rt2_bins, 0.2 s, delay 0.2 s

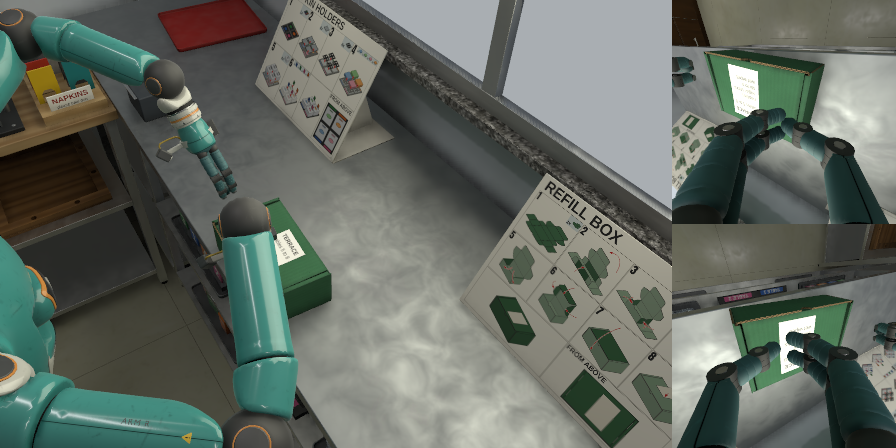R 497 -85 151, 16 43 -89, 4 90 44, 6, tips 0 -12 145, 12 10 146, -12 11 146. L 536 111 158, 17 -48 -86, 5 88 -48, 0, tips 0 6 144, 12 -6 146, -12 -5 146. Base. Camera 261 -739 948, 37 59 -72, 84 -54 0

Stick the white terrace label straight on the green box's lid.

0 122 99 140 128 121 126 198 128 124 128 128 131 128 128 131 129 125 138 135 129 123 118 170 128 141 128 128 115 128 128 115 127 128 128 128
